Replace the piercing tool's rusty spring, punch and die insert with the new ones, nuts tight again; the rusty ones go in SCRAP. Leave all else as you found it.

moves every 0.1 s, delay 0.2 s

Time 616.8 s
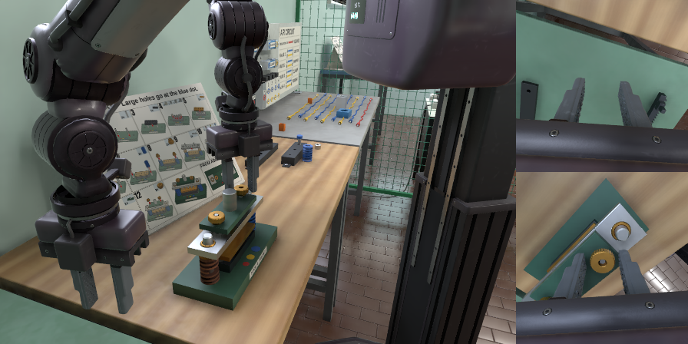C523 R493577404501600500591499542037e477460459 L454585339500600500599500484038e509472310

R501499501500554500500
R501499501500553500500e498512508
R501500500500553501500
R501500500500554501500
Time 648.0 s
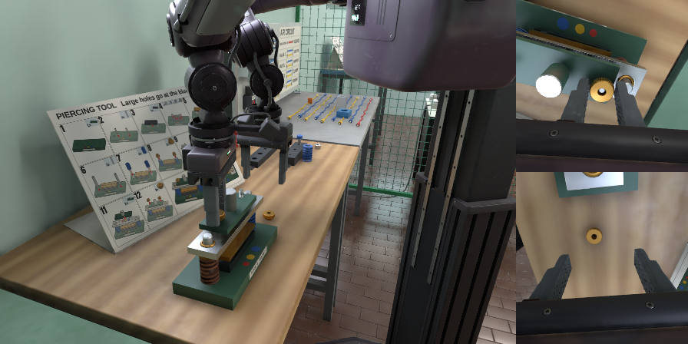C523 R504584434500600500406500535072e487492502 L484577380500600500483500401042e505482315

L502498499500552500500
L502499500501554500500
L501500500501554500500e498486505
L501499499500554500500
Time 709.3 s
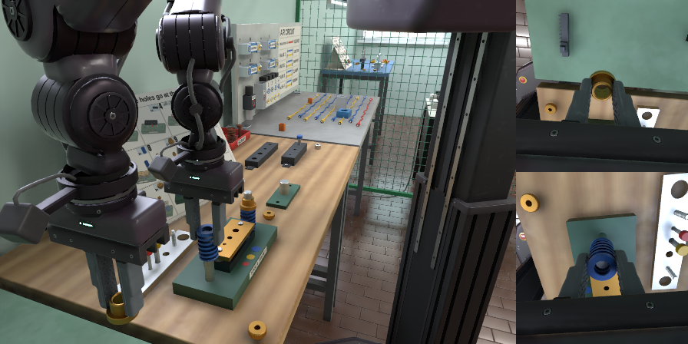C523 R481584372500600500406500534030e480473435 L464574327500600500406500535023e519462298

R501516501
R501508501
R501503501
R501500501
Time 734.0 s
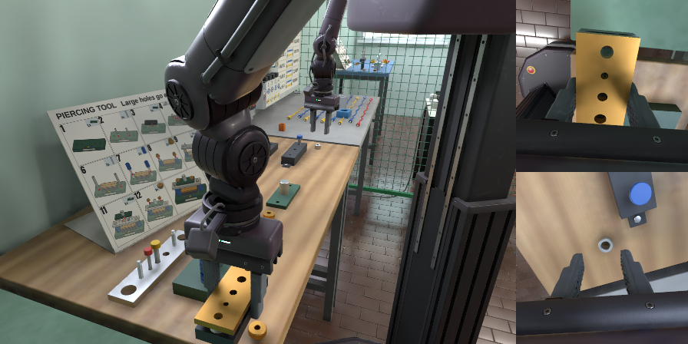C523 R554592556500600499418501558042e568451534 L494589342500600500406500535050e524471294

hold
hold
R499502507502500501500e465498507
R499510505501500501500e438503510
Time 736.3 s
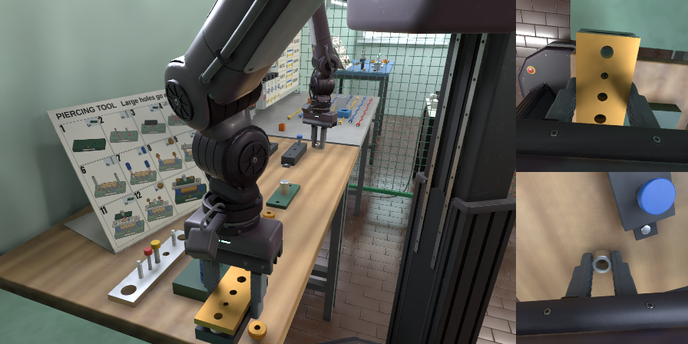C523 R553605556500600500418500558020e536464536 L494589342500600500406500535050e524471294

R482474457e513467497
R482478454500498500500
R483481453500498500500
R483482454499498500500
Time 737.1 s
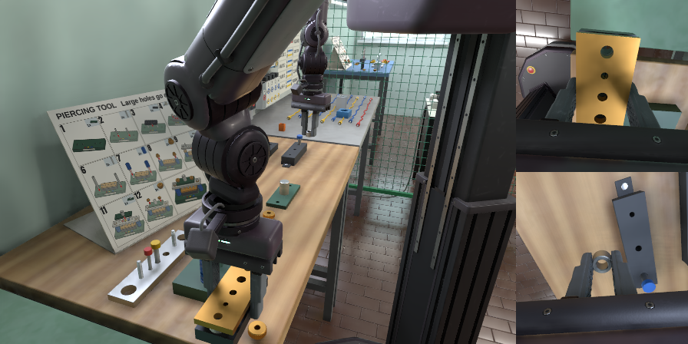C523 R538583519500600500415500553020e547440534 L494589342500600500406500535050e524471294

R483488452500498500500
R482488451500498501500
R482489452500498500500
R482491451500498500500
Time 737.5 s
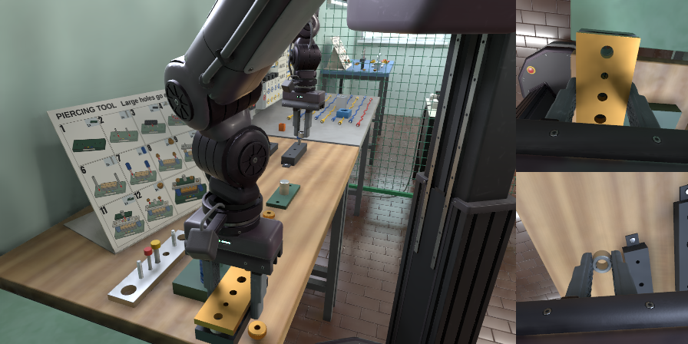C523 R531578500500600500413500550020e546442535 L494589342500600500406500535050e524471294

R483492451500498500500
R482492451500497500500
R481492451500497500500
R482493451500498500500e449553478
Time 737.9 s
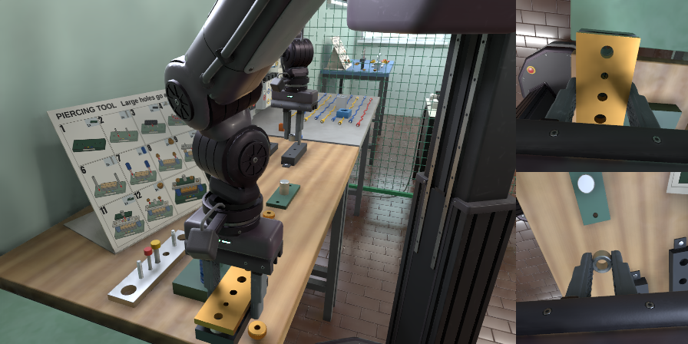C523 R522574478500600500412500547020e537456536 L494589342500600500406500535050e524471294

R482495451500498500500e444548468
R482496452501498500500e444543459
R483496451501498500500e443530452
R483497450500498500500e444513446
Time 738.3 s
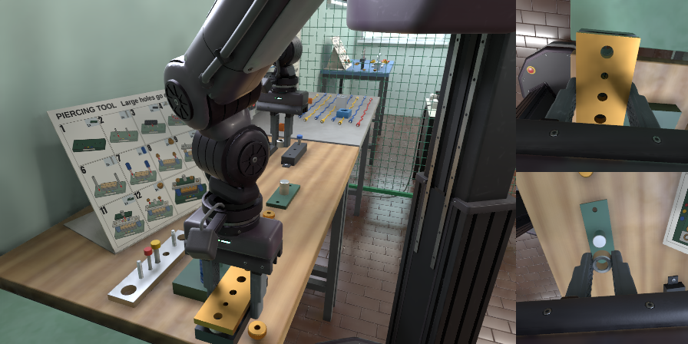C523 R512571453500600499410500543020e511483522 L494589342500600500406500535050e524471294

R482500450500498500500e448500444
R483502450500497500500e454492442
R483503451e461485442
R483506451499498500500e469482442
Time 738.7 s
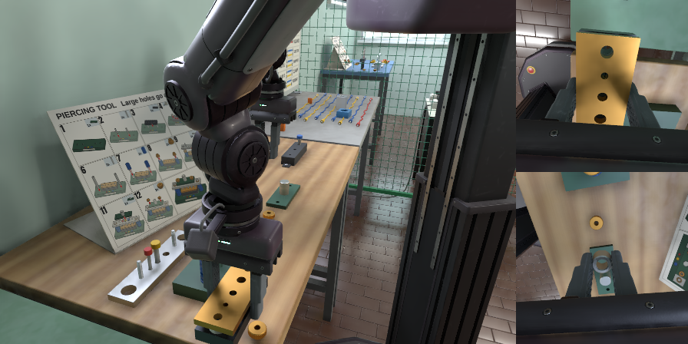C523 R505571434500600500409500541020e493486504 L494589342500600500406500535050e524470294

R482511453499497500500e479488446
R483517456e490502453
R486526462499498500500
R490534470
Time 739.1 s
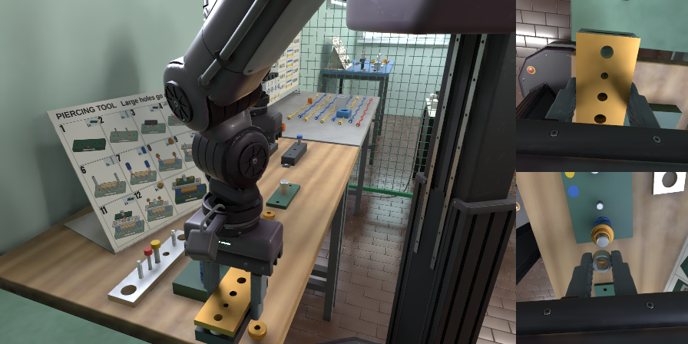C523 R496574412500600500407500537020e479480478 L494589342500600500406500535050e524471294

R494536482
R498531493
R501517500
Re502506501
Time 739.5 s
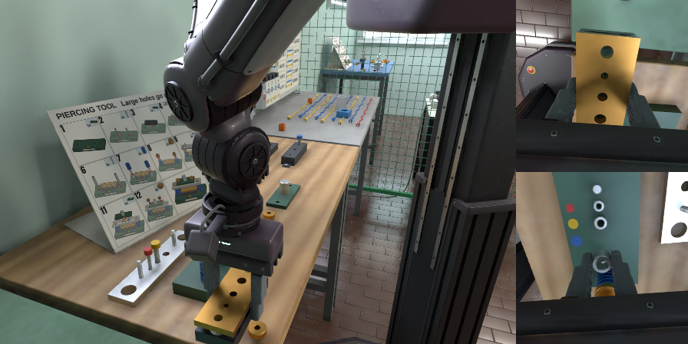C523 R491588398500600500406500535020e479487463 L494589342500600500406500535050e524470294

R501500502
hold
R501499501
hold
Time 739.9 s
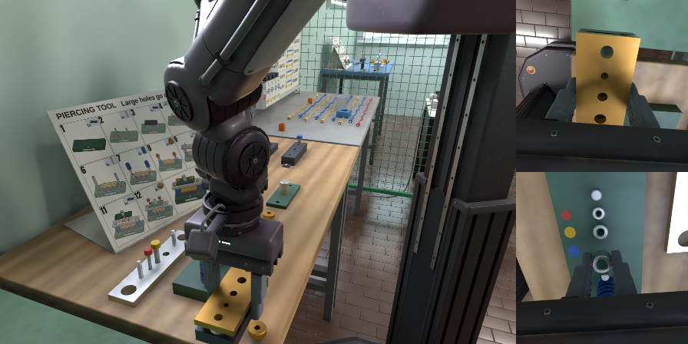C523 R491593397500600500406500535020e480490463 L494589342500600500406500535050e524471294

hold
hold
R501499503
hold
hold
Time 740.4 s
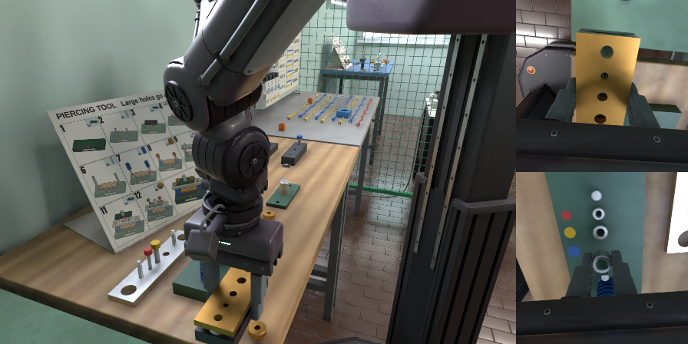C523 R491593397500600500406500535020e480490463 L494589342500600500406500535050e525471294

hold
R501508502
R501517502500499500500
R501516502
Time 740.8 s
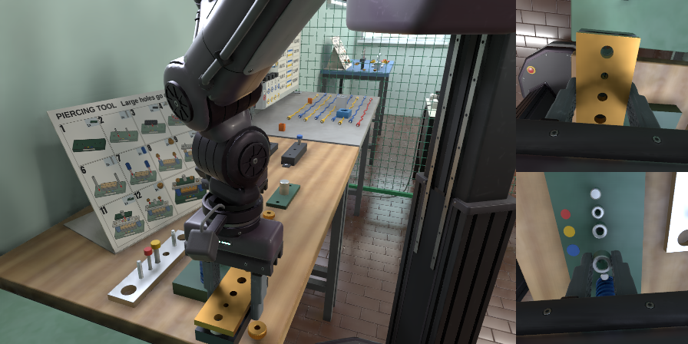C523 R490594398500600500406500535020e481491463 L494589342500600500406500535050e524471294

R501510501
R501507501
R501505501
hold
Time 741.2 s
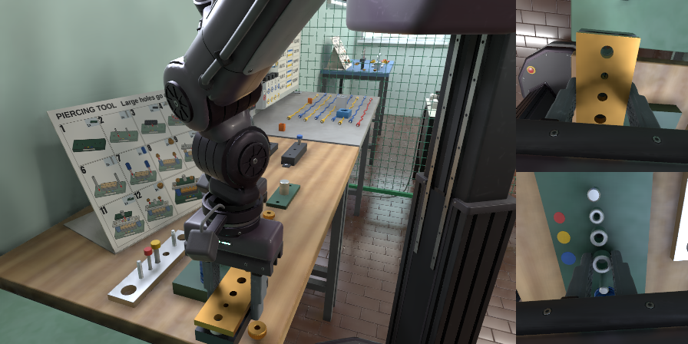C523 R491600398500600500406500534020e482493462 L494589342500600500406500535050e524471294

hold
R501499501500500500516
hold
hold
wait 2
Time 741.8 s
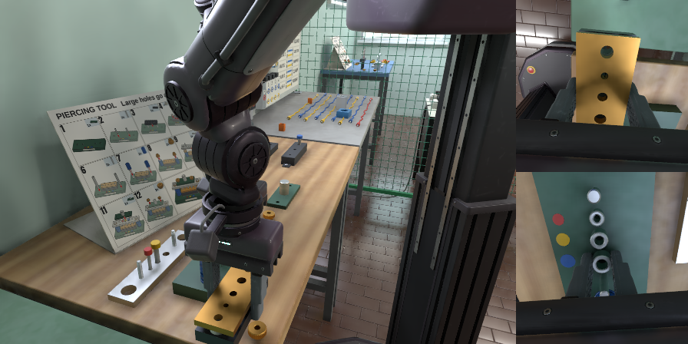C523 R490601398500600500406500535020e482494462 L494589342500600500406500535050e524471294

hold
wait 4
R501498502
R501493502
R501485501500500501504 L501494503
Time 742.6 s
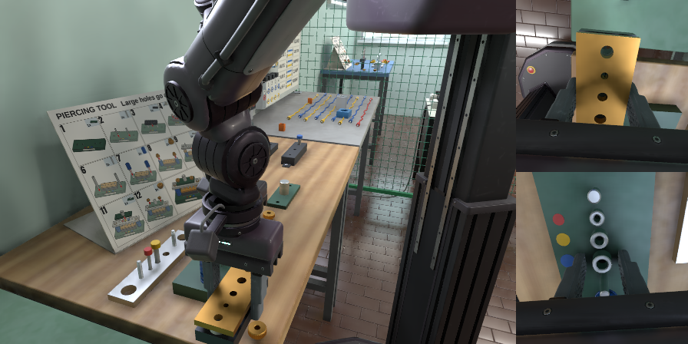C523 R491601398500600500406500535036e482494462 L494589342500600500406500535050e524471294

R501474502 L500484509
R502466505500500500500 L499475518
R505460515e493479517 L497473532e483492514
R509457526e494476526 L496476543e475495523
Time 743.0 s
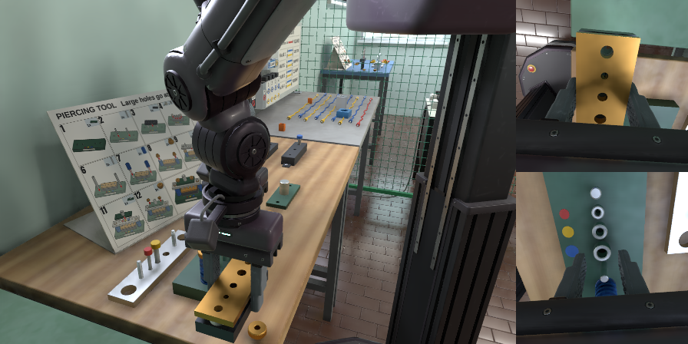C523 R491592398499600500406500534036e481491464 L494585344500600500406500535050e524470294

R512463537e497477534 L495480549e472499529
R514472545e499473538 L496484551e474503532
R516480550e505475542 L496488550e475505535
R517485551e513482548 L496492550e475505539
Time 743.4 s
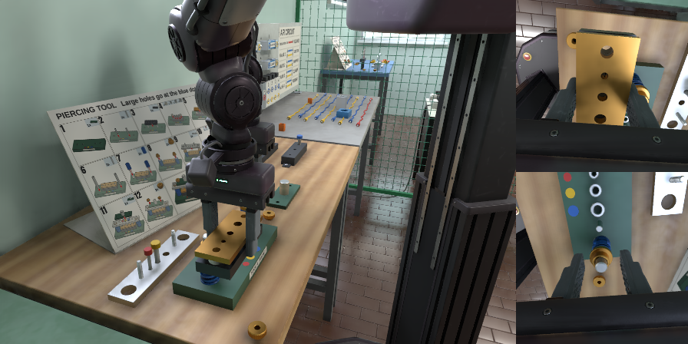C523 R494575411500600500406500535040e479482475 L492577363500600500406500535050e515468302

R518489552e520488552 L496497549e479508541
R517491552e527489553 L496501546e483510541
R517494552 L498510534e489512532
R518496552 L500518519e495515523
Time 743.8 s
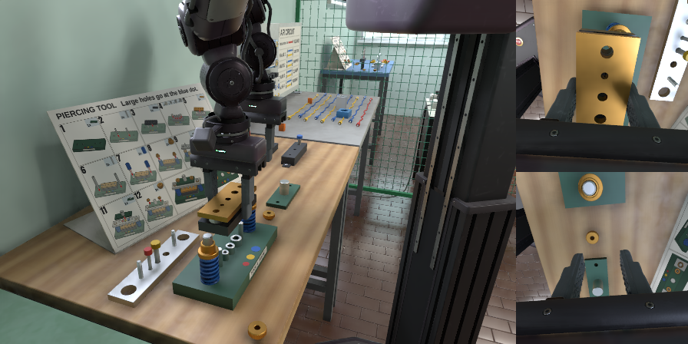C523 R501569433500600500406500535040e484473497 L489576385500600500406500535050e504471319

R518497551 L501524507e499516514
R518498550 L501523500e501514508
R518499551 L501512497e501508504
R518500552 Le500501501
